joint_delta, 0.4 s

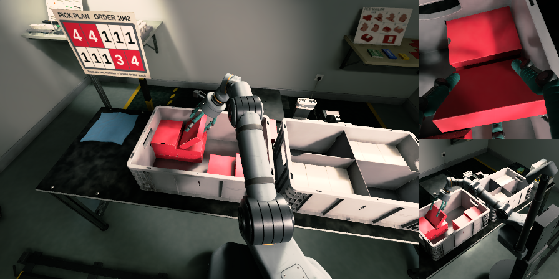R joints -32 17 65 47 16 76 36, 677 378 202, -1 56 -83, 85 45 29, 97. Torso joints 739. Base. Head 10 49. Camera 17 182 871, 65 12 -75, 17 -98 0

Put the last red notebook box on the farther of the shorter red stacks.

R504478516472454501540531
